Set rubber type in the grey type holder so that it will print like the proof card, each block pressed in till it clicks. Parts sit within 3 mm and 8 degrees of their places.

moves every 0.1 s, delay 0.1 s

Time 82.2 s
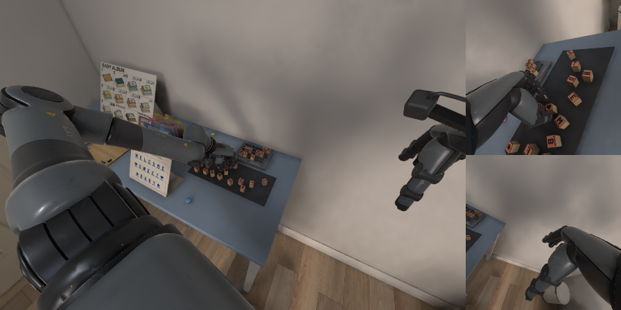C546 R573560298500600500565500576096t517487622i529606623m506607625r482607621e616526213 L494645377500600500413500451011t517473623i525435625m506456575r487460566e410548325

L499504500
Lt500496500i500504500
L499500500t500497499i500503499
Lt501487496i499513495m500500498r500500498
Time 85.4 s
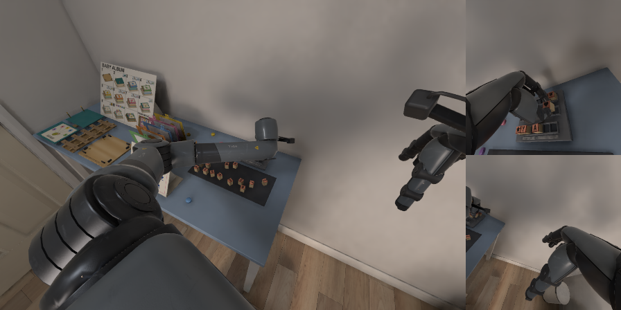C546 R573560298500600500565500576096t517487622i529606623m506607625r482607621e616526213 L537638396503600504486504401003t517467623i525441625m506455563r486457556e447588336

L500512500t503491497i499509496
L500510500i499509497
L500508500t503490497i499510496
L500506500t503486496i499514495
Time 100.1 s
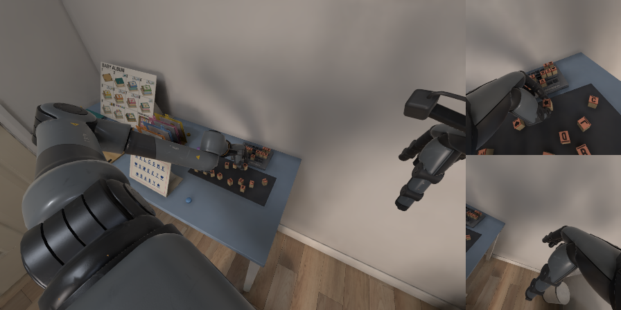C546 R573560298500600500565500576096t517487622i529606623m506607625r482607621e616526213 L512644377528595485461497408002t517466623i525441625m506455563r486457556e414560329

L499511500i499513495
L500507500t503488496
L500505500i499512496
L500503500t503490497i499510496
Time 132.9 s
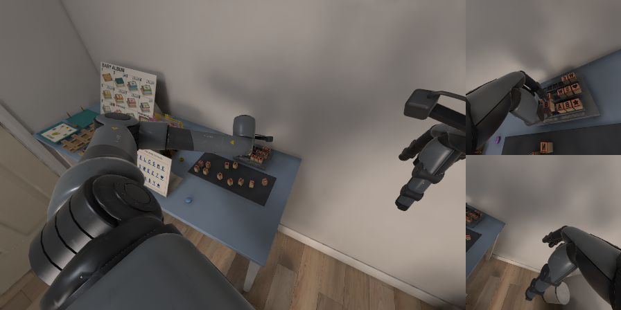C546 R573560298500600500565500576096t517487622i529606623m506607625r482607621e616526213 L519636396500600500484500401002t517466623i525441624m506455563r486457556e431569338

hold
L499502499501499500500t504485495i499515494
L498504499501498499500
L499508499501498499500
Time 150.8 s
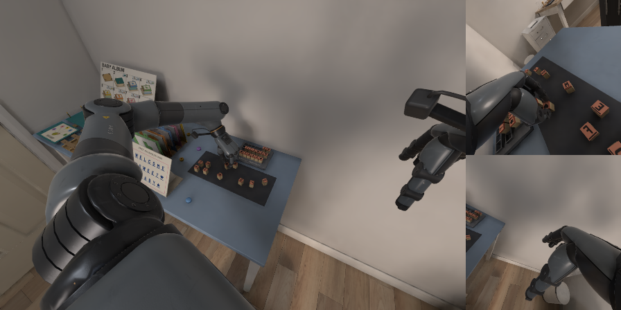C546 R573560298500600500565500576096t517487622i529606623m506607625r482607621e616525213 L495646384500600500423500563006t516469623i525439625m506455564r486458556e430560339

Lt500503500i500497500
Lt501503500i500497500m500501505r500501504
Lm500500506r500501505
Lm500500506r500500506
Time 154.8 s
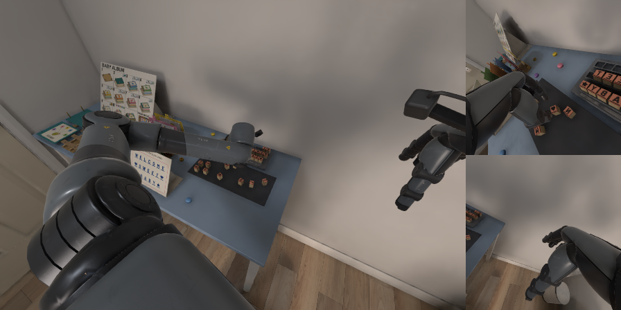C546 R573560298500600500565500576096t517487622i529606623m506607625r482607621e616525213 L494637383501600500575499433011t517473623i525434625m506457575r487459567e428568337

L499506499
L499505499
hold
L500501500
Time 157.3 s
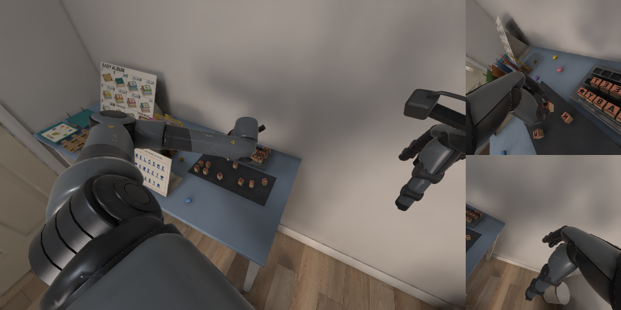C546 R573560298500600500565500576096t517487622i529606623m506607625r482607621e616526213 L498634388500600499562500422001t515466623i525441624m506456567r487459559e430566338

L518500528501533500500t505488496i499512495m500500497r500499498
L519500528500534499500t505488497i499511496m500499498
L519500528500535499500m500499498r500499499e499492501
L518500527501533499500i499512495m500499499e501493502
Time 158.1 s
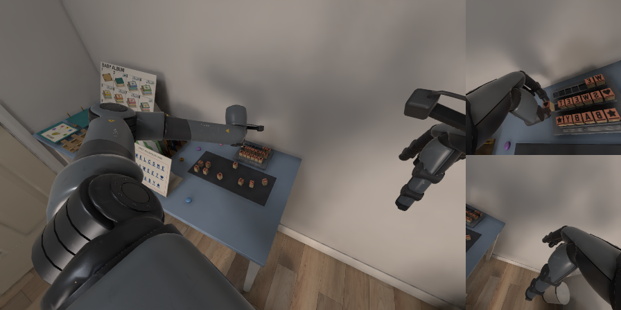C546 R573560298500600500565500576096t517487622i529606623m506607625r482607621e616525212 L512635409499600500484499401002t517467623i525441624m506455564r486458557e431564340

L503505503501501499500
L501502501t503487496
L499501501
hold
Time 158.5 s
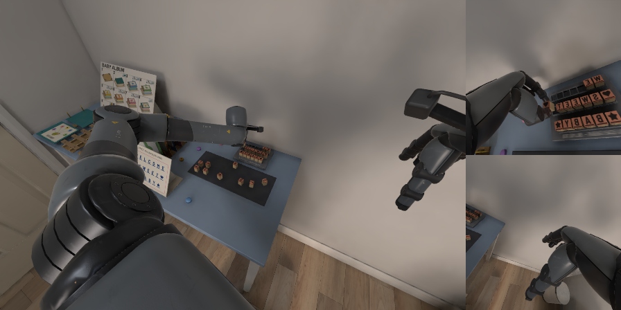C546 R573560298500600500565500576096t517487622i529606623m506607625r482607621e616525213 L512636410500600500483500401002t517467623i525441624m506455564r486458557e432565340

hold
Lt503486495i499513495
hold
hold
L501501499t503485495i499514494
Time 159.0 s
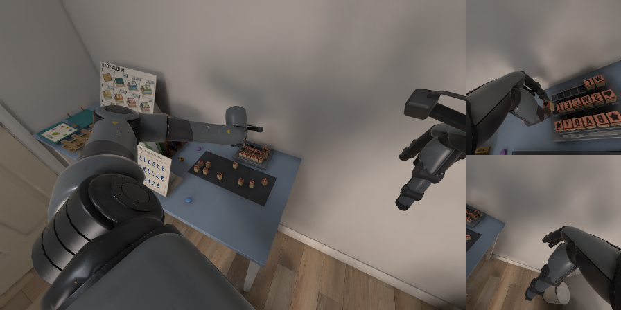C546 R573560298500600500565500576096t517487622i529606623m506607625r482607621e616525213 L512636410500600500483500401002t516467623i525441624m506455564r486458557e432565340

L501503498499499501500i499515494
L500508498t504484495
L501511499t504484495
L500512500
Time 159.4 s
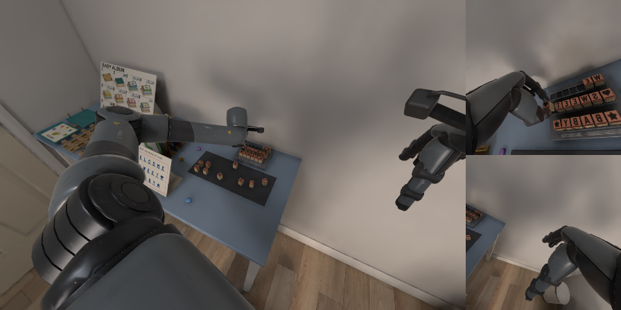C546 R573560298500600500565500576096t517487622i529606623m506607625r482607621e616525213 L512639409499600500484499401002t516466623i525441624m506455564r486458557e433567340

L499510500
L500508500
L501506500
L500504499
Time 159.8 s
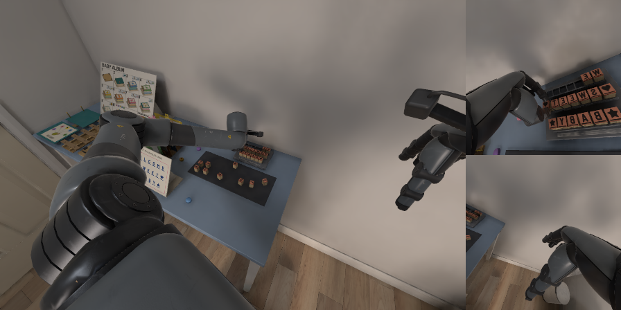C546 R573560298500600500565500576096t517487622i529606623m506607625r482607621e616525213 L513643409499600499484499401002t516466623i525441624m506455564r486458557e434569340

hold
hold
hold
Lt502492498i499507498
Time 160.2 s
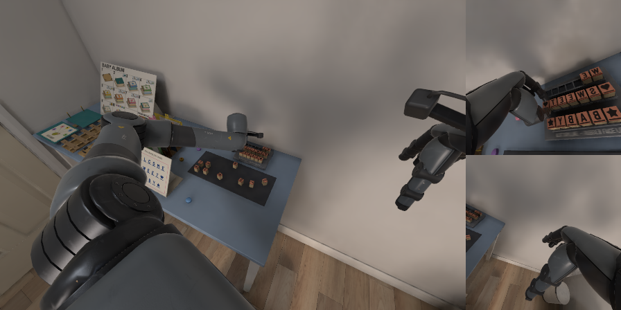C546 R573560298500600500565500576096t517487622i529606623m506607625r482607621e616525213 L513643409499600500484500401003t516467623i525440625m506455564r486458557e434569340

Lt500499500i500501500
Lt500501500i500499500
Lt500501500i500499500
Lt500502500i500498500
Lt500503500i500498500
Li500498500
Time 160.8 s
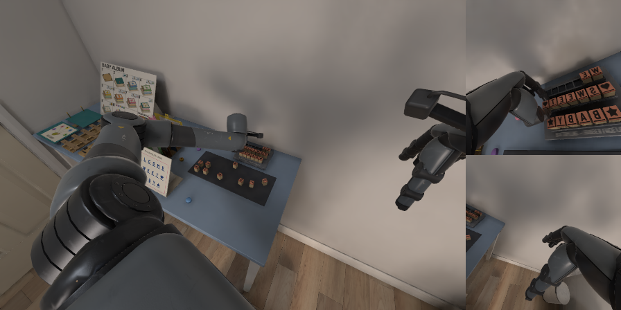C546 R573560298500600500565500576096t517487622i529606623m506607625r482607621e616525212 L513644409499600499484499401006t516469623i525438625m506455564r486458557e434569340

Lm500500501
hold
hold
hold
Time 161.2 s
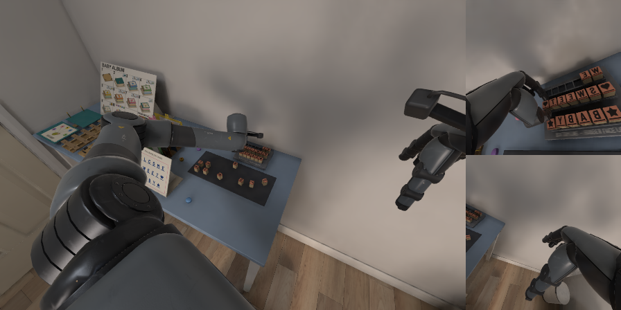C546 R573560298500600500565500576096t517487622i529606623m506607625r482607621e616525213 L513643409499600499484499401008t516471623i525436625m506455564r486458557e434569340

hold
L500499500
hold
L500496500
L500493500t501501500i500499500m500501504r500501504
L500488500t501502500m500501507r500501505
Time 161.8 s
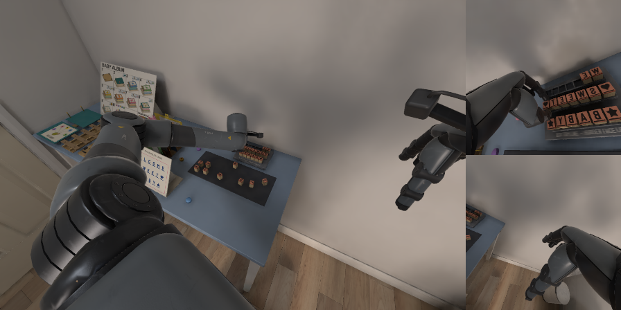C546 R573560298500600500565500576096t517487622i529606623m506607625r482607621e616525213 L513642409499600500484499401009t516471623i525436625m506455565r486458557e434568340

L501482500i500498500m500501507r500501505
L502482493500499500500m500500506r500501505
L502491480500498500500r500501505
L504499466500496500500e492494497
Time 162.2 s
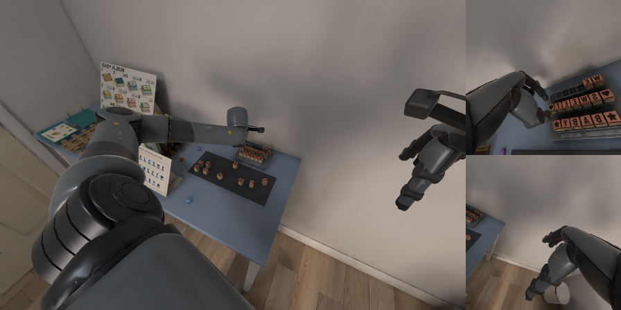C546 R573560298500600500565500576096t517487622i529606623m506607625r482607621e616525212 L513636407499600500485500401011t517473623i525434625m506457573r487459564e431565339

L506500455500494500500m500500501
L508500448500494500500
L507500447500494500500t500501501
L507500447500494500500
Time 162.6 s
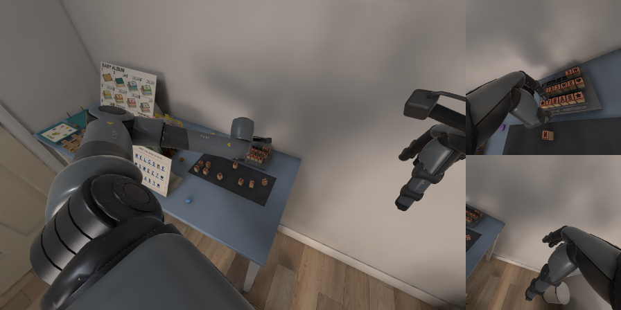C546 R573560298500600500565500576096t517487622i529606623m506607625r482607621e616526213 L516636387500600500493500400011t517473623i525434625m506456574r487460566e428565338

L508501447499493500500
L507502452499494500500
L506505460499495500500e507511501
L504507471e507509501
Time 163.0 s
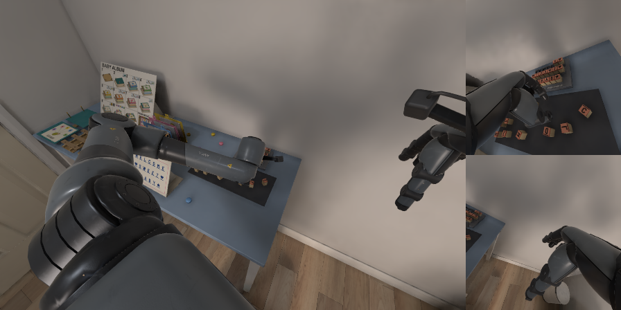C546 R573560298500600500565500576096t517487622i529606623m506607625r482607621e616526213 L518636366501600500503500400012t516474624i525434625m506456574r487460566e429570337

L503507483500499501500e505509500
L501506492
L501504497
L500502500
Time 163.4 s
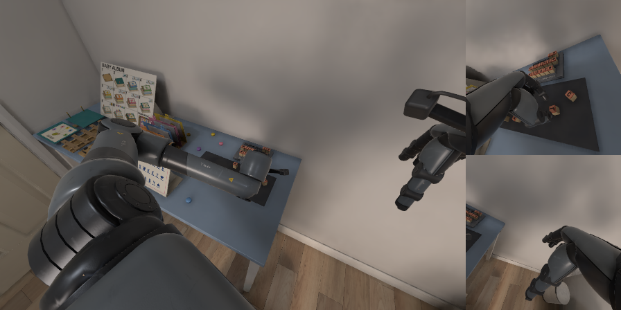C546 R573560298500600500565500576096t517487622i529606623m506607625r482607621e616526213 L519639359500600500505500400012t516474624i525434625m506456574r487460566e431573337

hold
hold
L500500500
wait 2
L499506500
L499512500
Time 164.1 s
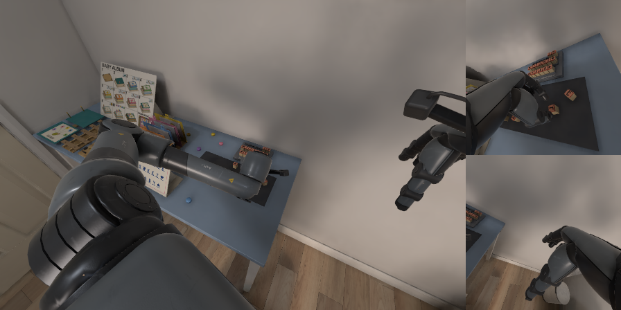C546 R573560298500600500565500576096t517487622i529606623m506607625r482607621e616526213 L519640359500600500505500400012t516474624i525434625m506456574r487460566e431573337

L499513500
L500512500t500496500i500502500
L500508500t500494500i499504500
L500504500t500494500
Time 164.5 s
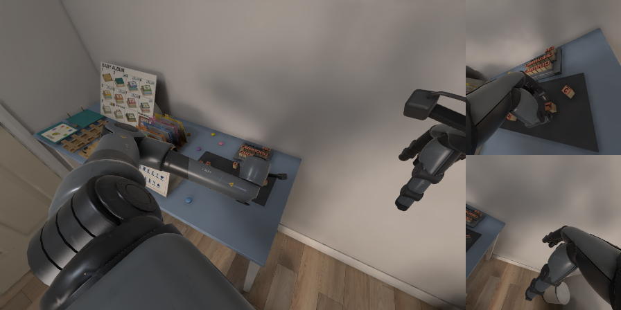C546 R573560298500600500565500576096t517487622i529606623m506607625r482607621e616526213 L519645359500600500505500400009t517472624i525435625m506456574r487460566e432576336

Li499504500
Lt501496499i500503499
Lt501489497i499510497m500500498r500500498
L500498500t502483494i499516494m500500497r500500497
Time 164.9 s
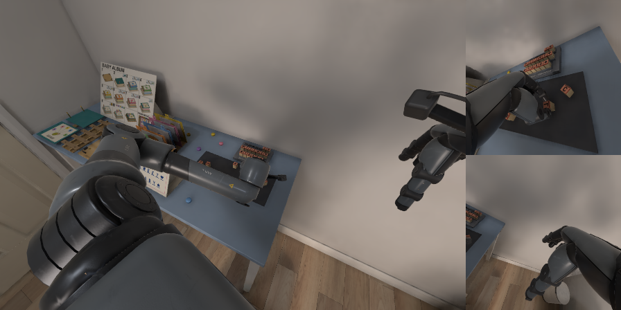C546 R573560298500600500565500576096t517487622i529606623m506607625r482607621e616526213 L519646359500600500505500400003t517467624i525439625m506456574r487460566e432576336

L500491500i499515495m500500497
L500483500m500500497r500500497
L500477500t503487496i499513495m500500497r500500497
L500476500500502500500t504489497m500500497
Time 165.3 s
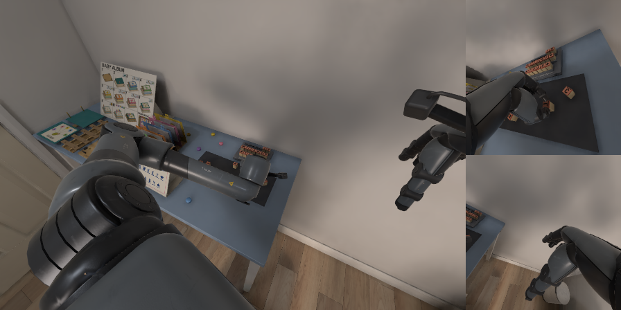C546 R573560298500600500565500576096t517487622i529606623m506607625r482607621e616526213 L519641359500600500505500400000t515465623i525439625m506456570r487460562e431573337

L500484500500510500500t504490497i499512496m500500497r500500497
L501494500499519500500t504491497i499510496m500500497
L500500500499528500500i499510497m500500497r500499497
L500500500500535499500t503491498i499509497m500500497e480468493
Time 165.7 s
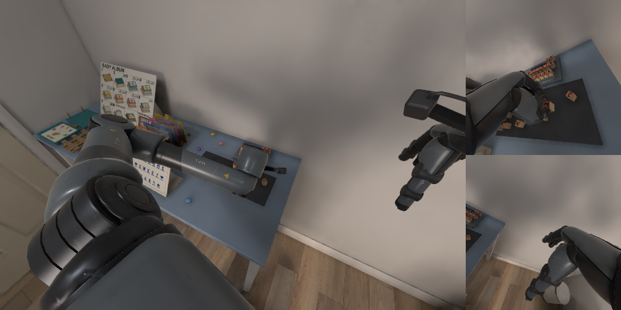C546 R573560298500600500565500576096t517487622i529606623m506607625r482607621e616526213 L519635359500600500484500401001t516466623i525440624m506456567r487460559e425565336

L501499500500538499500t503490497i499510496m500499498r500499498
L501499499499538499500i499511496m500499498r500499499
L501500499499537499500i499510496r500499499
L501500500500538499500r500499499
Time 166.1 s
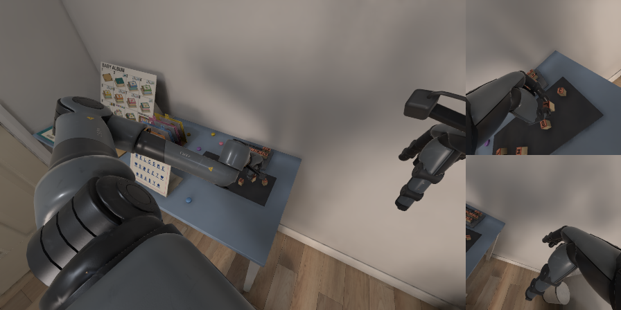C546 R573560298500600500565500576096t517487622i529606623m506607625r482607621e616526213 L520635359499600500434500425002t516466623i525440624m506455564r487458557e419553333

L501500501500538499500t503489497i499511496
L501499501500537499500t503487497i499512496
L501499501500533499500t503487496i499513495
L501499501500529499500
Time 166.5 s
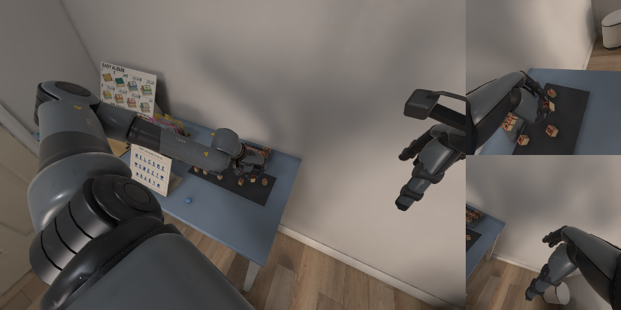C546 R573560298500600500565500576096t517487622i529606623m506607625r482607621e616526213 L520635359500600500404500471001t516465623i525440624m506455563r486457556e420546333

L501500500500527500500t503489497i499512496
L501502500500525501500t503490497i499511496
L501504498499521500500i499510497e512500508
L501505498499512500500t503491497
